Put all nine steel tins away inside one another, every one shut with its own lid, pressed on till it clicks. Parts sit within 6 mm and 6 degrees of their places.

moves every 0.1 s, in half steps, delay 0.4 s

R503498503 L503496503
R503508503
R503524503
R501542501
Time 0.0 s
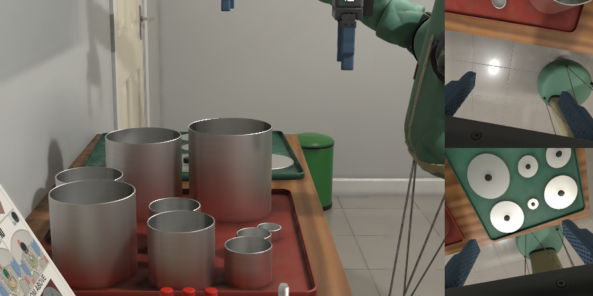C514 R505524705500600500509500600110e543490824 L557542579500600500509500600110e678481541

R501552501 L501498501
R503550503
R504540501e490518499
R504522501
L504496501
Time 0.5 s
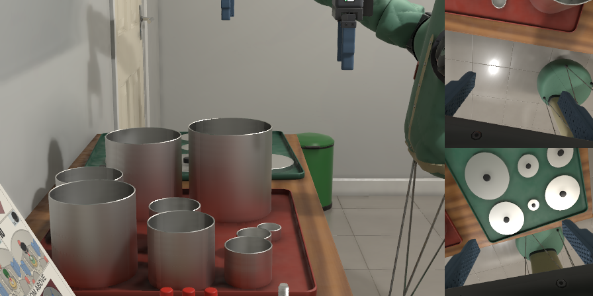C514 R505534705500600500509500600110e541494825 L557543579500600500509500600110e678481541

hold
hold
hold
R501498501
hold
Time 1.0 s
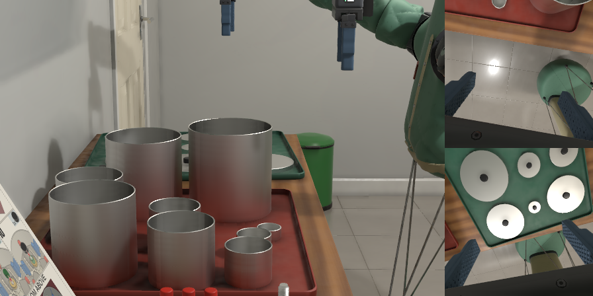C514 R506539705500600500509500600110e541496826 L557543579500600500509500600110e678481541

R503496503
R504494504
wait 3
B500502500
B500506500
R503498500 B500511500
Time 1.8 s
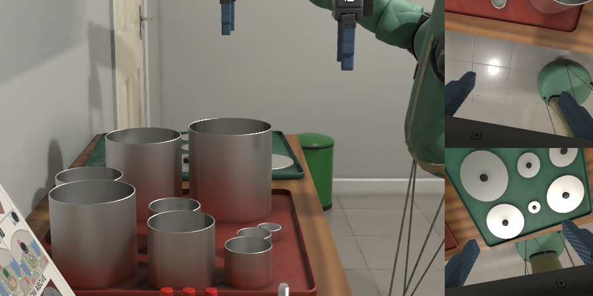C514 R506539706500600500509500600110e541496826 L557543579500600500509500600110e678481541

B499516500
B499522500
B499528500
B500534500
B499537499
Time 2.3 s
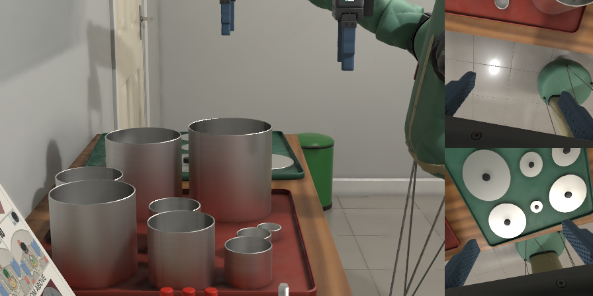C514 R505539701500600500509500600110e540496821 L557542575500600500509500600110e678481537

B499541500
B499545500
B499549500
B499552500
B499553500
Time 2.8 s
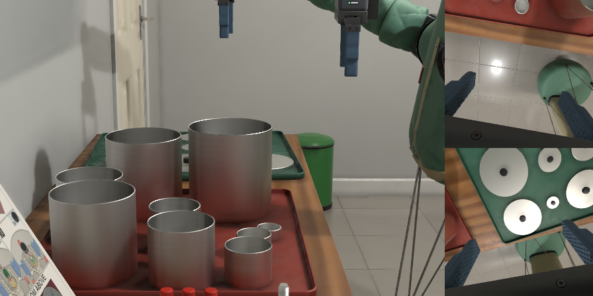C514 R504539681500600500509500600110e539496804 L555543555500600500509500600110e676481519

B499555500
B498555500
B498555500
B499556499
B499554499
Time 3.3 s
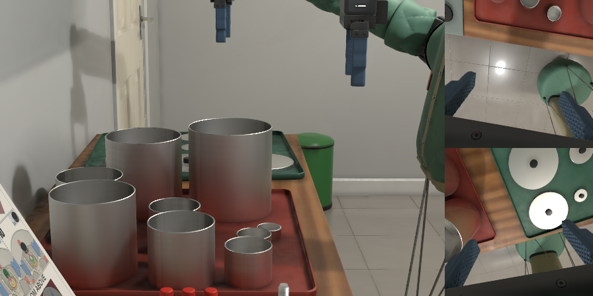C514 R502539656500600500509500600110e537496776 L553543529500600500509500600110e674481492

B499553500
B499550500
B499548500
B498545500
B498541500
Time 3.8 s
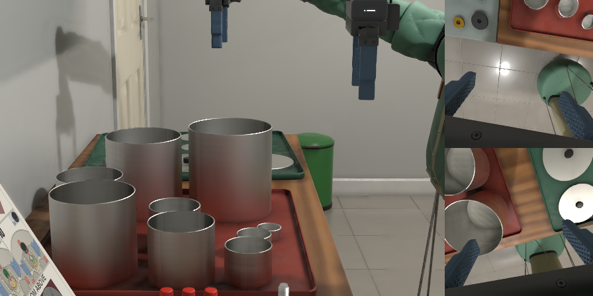C514 R500539627500600500510500600110e536496748 L551543501500600500510500600110e672481463

B499537500
B500533500
B500527500
B499522500
B499516500
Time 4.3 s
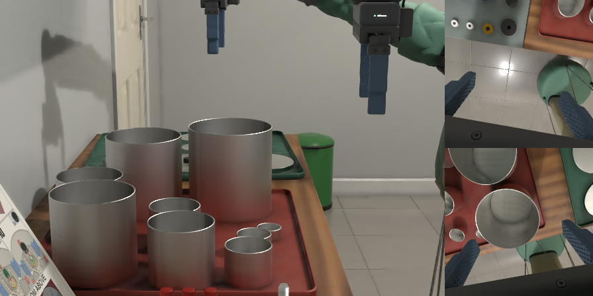C514 R499538604500600500510500600110e534496725 L550542478500600500510500600110e670481440

B500510500
B500505500
hold
hold
hold
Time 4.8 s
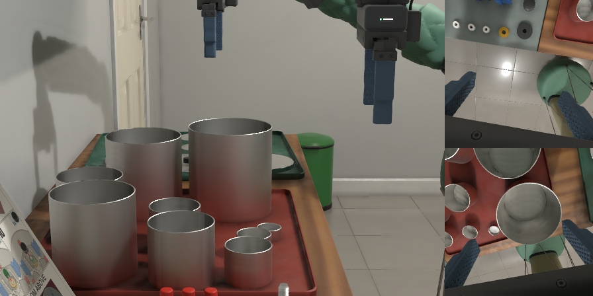C514 R498539593500600500510500600110e533496715 L549542467500600500510500600110e669481429

hold
R497502506500500500460 L490502518500500500460
R490508513500500500460 L473506541500500500460
R484514515500500500460 L453512563499500501460
R484514515499500501460 L444514575499500501460
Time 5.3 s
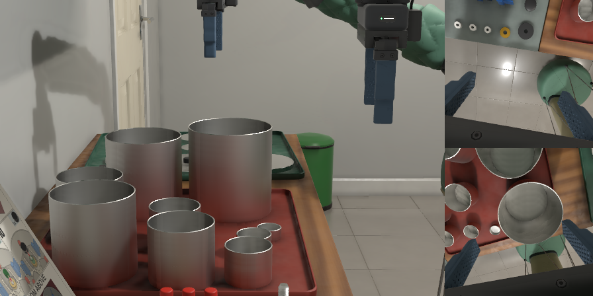C514 R498539593500600500510500600110e533496714 L549542467500600500510500600110e669481428

R484512515499500501460 L444514577500500500460e387504480
R486512517500500500463 L449512573501500501460e388508484
R486514517 L451512570501500501460e388516484
R483514517 L451512570501500501472e391502495
R480516520 L449514570
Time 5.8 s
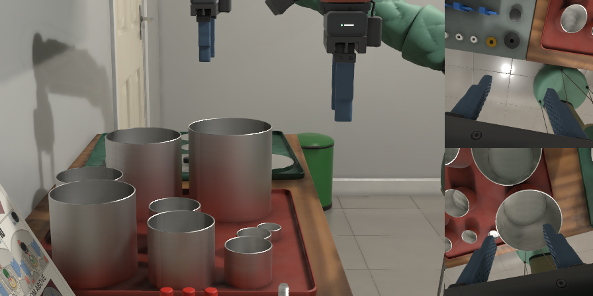C514 R493543597500600500510500600030e533499716 L535547484500600499510501600065e649479425

R480518520 L449512570
R480520523 L447512575
R479522524 L443512579
R476522524 L440514582
R474522522 L439516583
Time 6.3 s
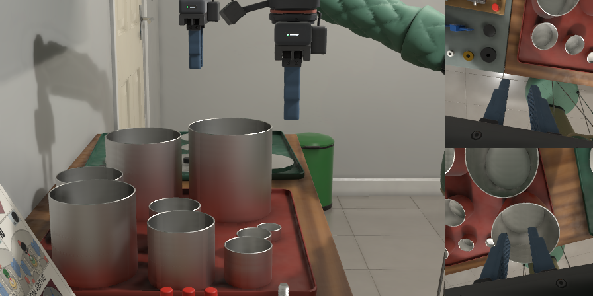C514 R487548601500600500509500600026e533502719 L521551503500600499510500600026e623475427

R473522524 L437516584
R473524524 L437516587
R476524524e496518504 L436514586e386492562
R476524524 L436516586e378530539
R474522522 L437516584e378544533
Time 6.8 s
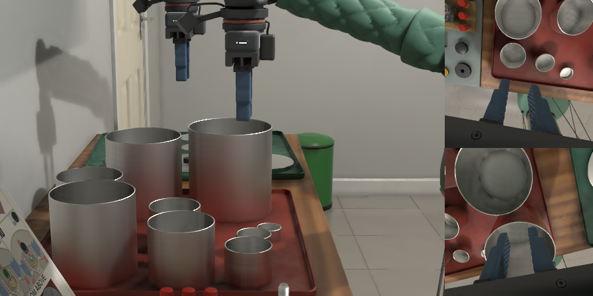C514 R480555607500600500510500600026e532508722 L505556524500600500509500600026e598462443

R476522521 L437516584e380552535
R477522522 L437516584e382550540
R480522523 L437518584e387554545
R481520521 L439516586e391552554
R483522517 L439520586e396554560
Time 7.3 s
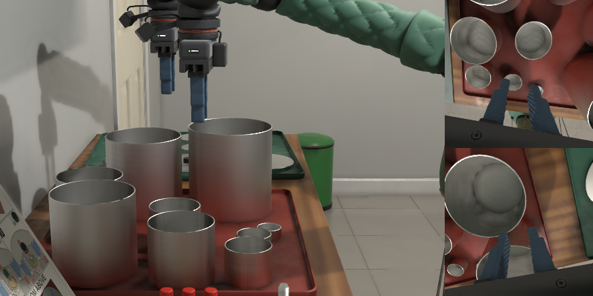C514 R473562613500600500510500600026e532511724 L487561547500600500510500600026e570466455

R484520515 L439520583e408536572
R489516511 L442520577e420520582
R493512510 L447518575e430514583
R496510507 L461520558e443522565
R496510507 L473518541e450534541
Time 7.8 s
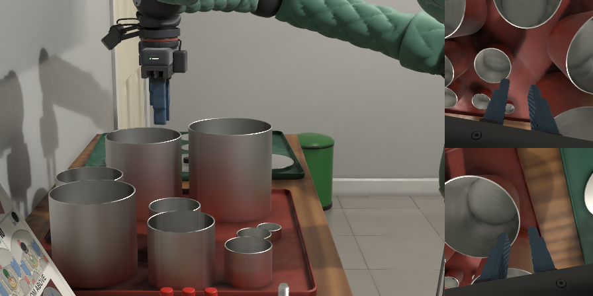C514 R468568617500600500510500600026e532515726 L472567567500600500509500600026e545477469

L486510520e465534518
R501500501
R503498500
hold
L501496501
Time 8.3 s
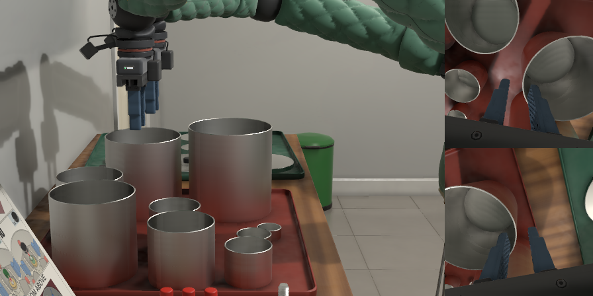C514 R465572619500600500510500600026e532517727 L462572580500600500510500600026e533481481

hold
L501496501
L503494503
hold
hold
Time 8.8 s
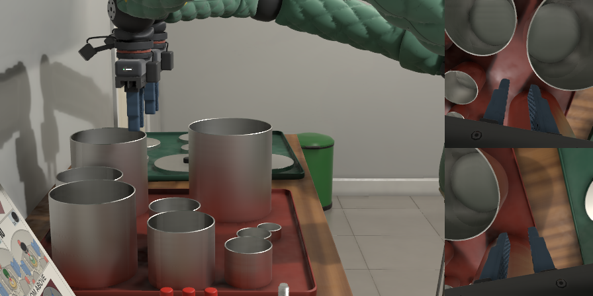C514 R465572619500600500510500600026e532517727 L462572580500600500510500600026e533482481

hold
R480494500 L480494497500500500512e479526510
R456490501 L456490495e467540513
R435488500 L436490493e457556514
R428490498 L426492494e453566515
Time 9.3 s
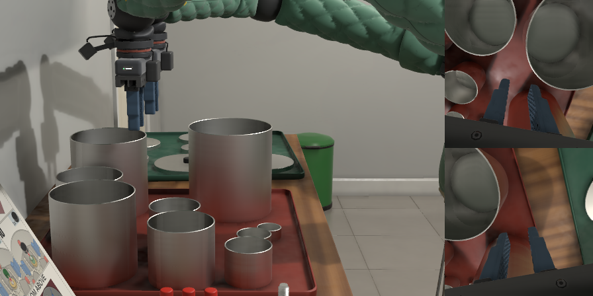C514 R466572619500600500510500600026e532517727 L462571580500600500510500600026e533481481

R443502500 L442504495e459564515
R465512501 L463512497e466552514
R486508503 L486506500e477532511
L499498501
hold
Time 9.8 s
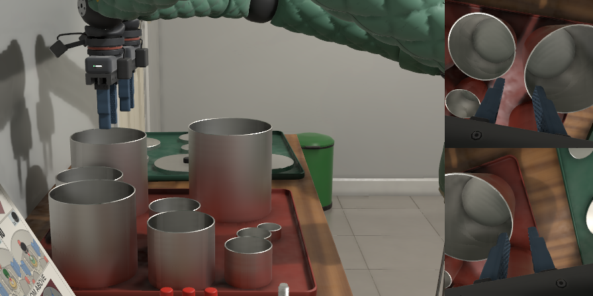C514 R450571619501600500509500600026e528518719 L446571579500600500510500600038e526493482

hold
R501520501 L501518501
R501544501499500501500 L501542501
R500564503 L501564501
R501572501 L503572503
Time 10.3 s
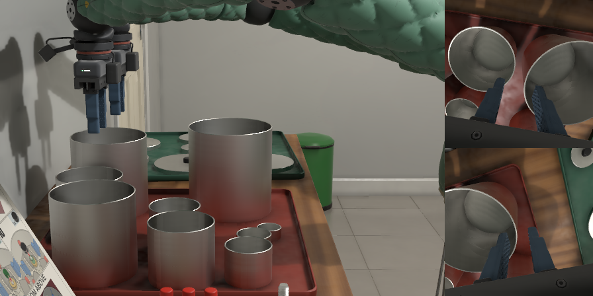C514 R448572619500600500510500600026e527519718 L444572578500600500510500600038e525496482

R503564500 L503564503e476544513
R503548503 L501548501e479542510
R503532506 L503530497
R504518510 L503518494
R504506513 L503506492
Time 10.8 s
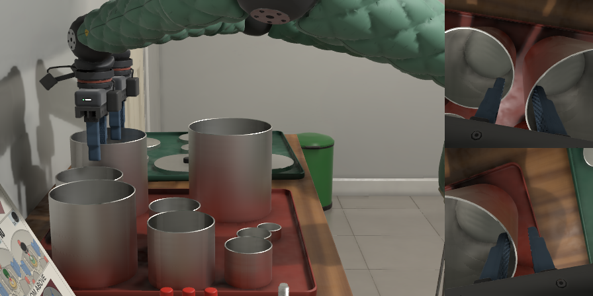C514 R448589619500600500509500600026e526527719 L444589579500600500510500600038e522502482

R504500513 L501500490
R503498509
L500496494
hold
hold
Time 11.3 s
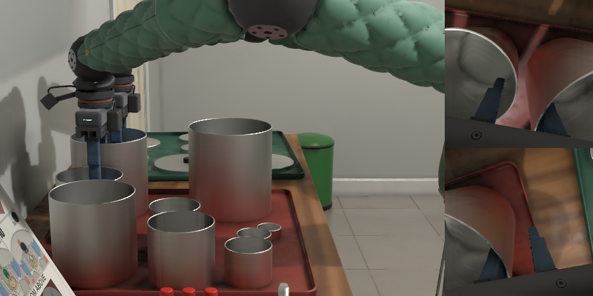C514 R448593620500600500509500600028e526530721 L444594577500600500510500600040e521504481

R501482507 L501480496
R503466509 L501464496
R503444509e499476490 L501442496
R503426509e500468489 L501424496
R504406507 L503404494
R506396509 L504396496e507476507
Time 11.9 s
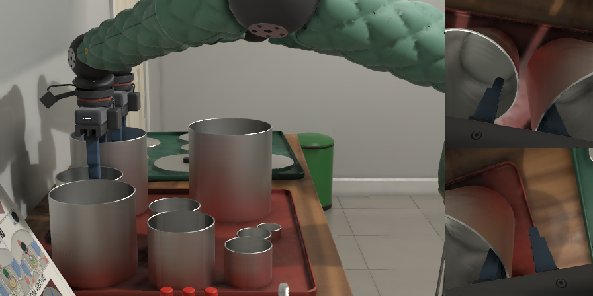C514 R448591620500600500510500600028e526528721 L444591577500600500509500600040e522503481

R511394509 L511392497e510476504
R521392507 L521392496e514472500
R540400506 L540398495e520470494
R557406506 L557404495e524470487
R575424508 L575424496e527476479
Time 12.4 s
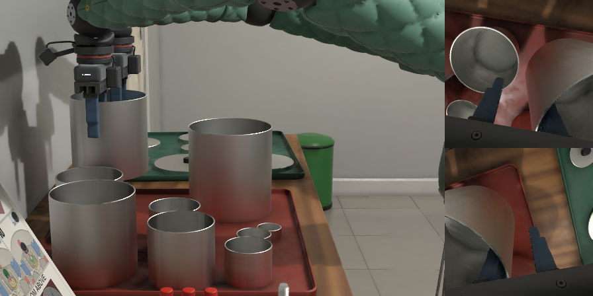C514 R449568620500600500510500600028e529517720 L445568577500600500509500600040e526494480

R589440508 L589440496e530480470
R599462506 L599462495e531488466
R603480505 L602478495e530494465
R606492505 L605490495e527498465
R607496506 L606496494e527498465
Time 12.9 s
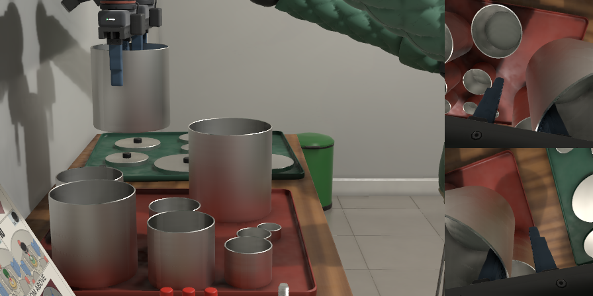C514 R465547620499600500510500600028e535506725 L461547577499600500509500600041e536484474

R602500506 L602500495e526500469
R596500506 L596500495e523502472
R582500506 L582500495e517504477
R568500506 L566498496e511504483
R549502507 L550500496e506506489
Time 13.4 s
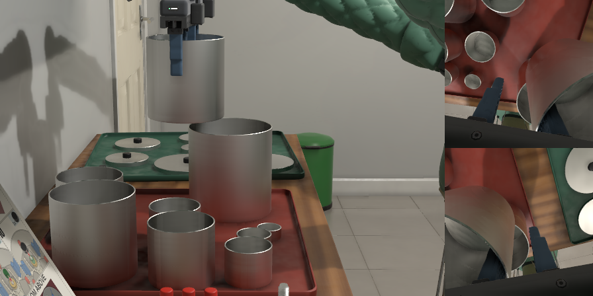C514 R492546620499600500510500600029e542503735 L487546576499600500509500600041e546481464

R535502507 L535500496
R518500507 L518498496
hold
R504496507500500500507 L503494497501500499507
hold
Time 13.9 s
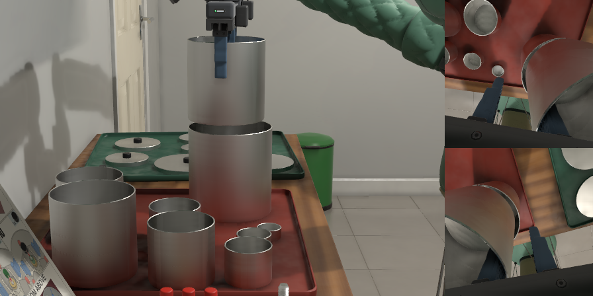C514 R508547619500600500510500600029e546502739 L504547576499600500509500600041e551480459

hold
hold
R501496507
L501496496
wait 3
R501506507 L503504497
R501518507 L500516497
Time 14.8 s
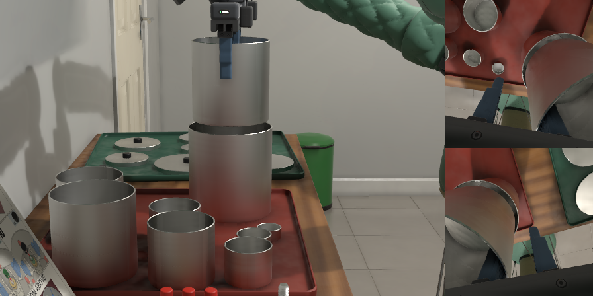C514 R508547619500600500510500600029e546502739 L504547576500600500509500600041e551480459

R501534507 L500532497
R501546507 L501544496e480526500
R503562509 L503560497e476534498
R503574509 L501574496e473538501
R501580507 L501580496e472538503
R503580506 L501578496e472538503
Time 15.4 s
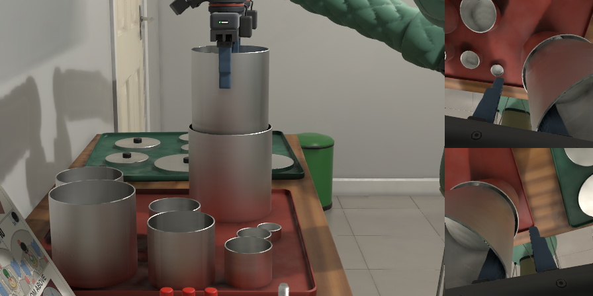C514 R508554619500600500510501600029e545506740 L504554576500600500509500600041e549482459

R504582507 L504580496e470538504
R503580509 L504578496e472538505
R503572509 L503570497e472538505
R501562507 L501560496e476534507
R501546507 L501546496e482528504
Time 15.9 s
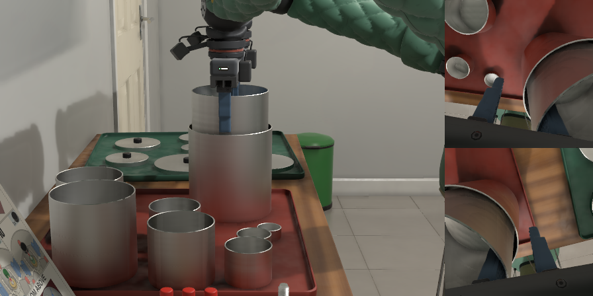C514 R508575619500600499510501600029e542516741 L504575576500600500509500600041e543490460

R503532506 L501530496e486524503
R504514507 L503512497
L503502497
R501498507
L501496496
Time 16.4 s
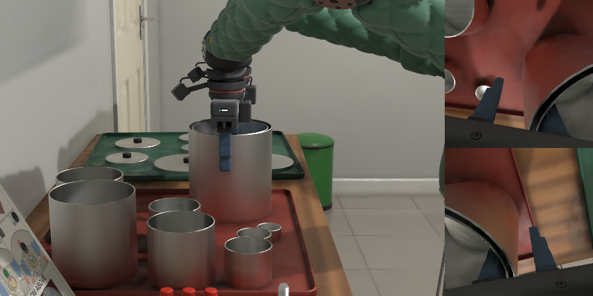C514 R508591619500600500510500600028e540523741 L504591576500600500509500600041e538495461

hold
R501500507 L501498496
R500502506 L499500496
R500504506 L500502497
R501504507 L501502496
R501500504 L503500500
R501498501 L503498503
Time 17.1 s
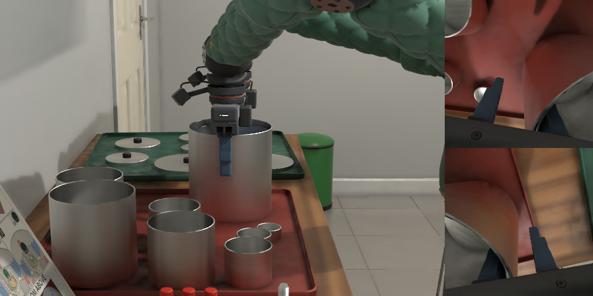C514 R508592620500600500510500600029e540524741 L504592576500600500509500600041e538496462

R501498499 L501496504500500500500
R501500496 L501496507
hold
hold
hold
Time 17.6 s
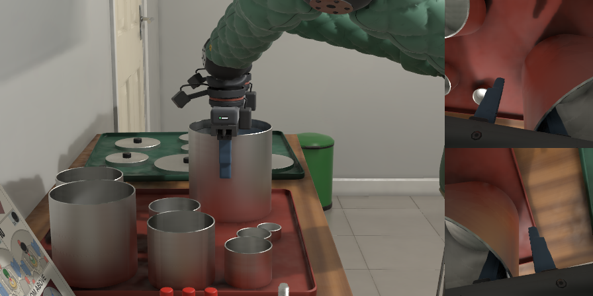C514 R508592619500600500510500600026e539525740 L504593576500600500509500600038e538496462

hold
hold
R501496499 L504498501
hold
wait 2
R501472501 L503472500
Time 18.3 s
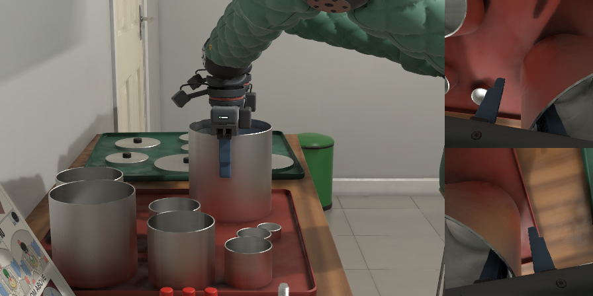C514 R508593618500600500510500600026e539525740 L504593577500600500509500600038e537496462

R501446501e503474497 L503444500e509490497
R504418501e507460496 L503416503e516480496
R503398500e510456496 L504398501e520472497
R501390499e509456492 L503388500e523468497
R497394494e503458486 L503392494e524470493
R486406477e492462469 L506400472e534480478
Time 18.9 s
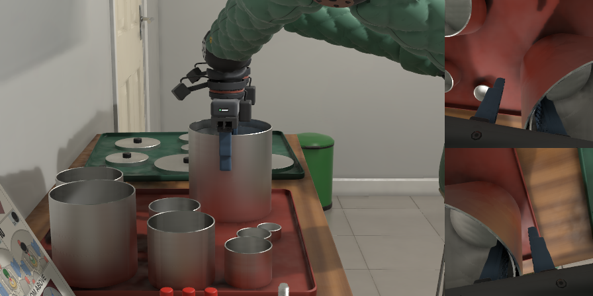C514 R507586618500600500510500600026e540519740 L504585577500600500509500600038e540492461

R480428463500502500500e480470455 L510418453
R486462469 L510452462e534482480
R496484487 Le523462509
Le514450526
L501496507e514452528
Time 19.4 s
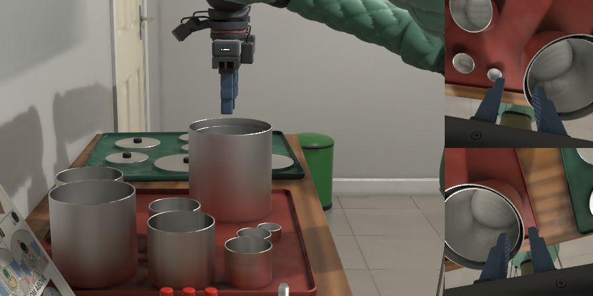C514 R505560615500600499510501600026e541507735 L505558573500600500509500600038e551485455

Le517452528
Le517454528
Le514454531
Le514452537
R501498501 Le515452538
